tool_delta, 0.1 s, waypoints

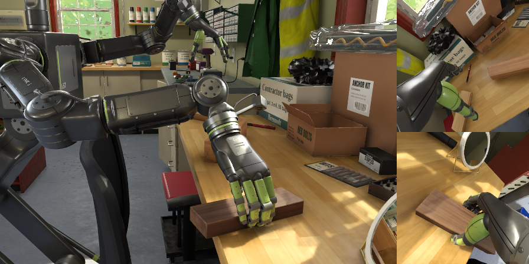R 98 290 556, 7 100 4, 46 0 -89, 65, tips 15 6 125, 21 86 126, 4 86 125, -12 85 122, -28 85 109. L 35 52 1182, 0 100 0, -100 0 -1, 96, tips 15 12 123, 21 -106 124, 4 -106 125, -13 -107 122, -28 -104 102. Camera 1192, 0 26 97, 100 -1 0

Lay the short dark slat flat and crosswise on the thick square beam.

R500501499500500499481t503541493i499481499m500492499r500497499l500502500 L500500500500500500500
